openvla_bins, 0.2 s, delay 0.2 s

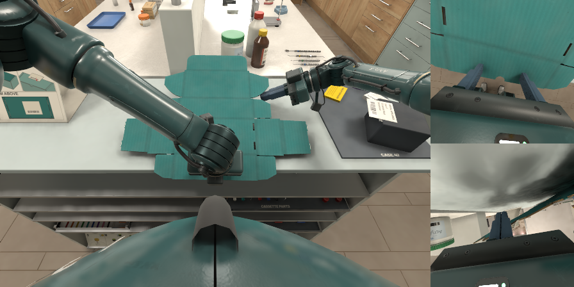R 155 -148 628, -87 21 45, -15 76 -64, 0. L 0 70 511, 0 30 95, 100 1 0, 80. Base. Head 0 50. Camera 1348, 0 -64 -76

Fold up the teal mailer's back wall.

108 127 129 128 124 129 12 128 127 127 128 128 128 185 128 128 128 128 128
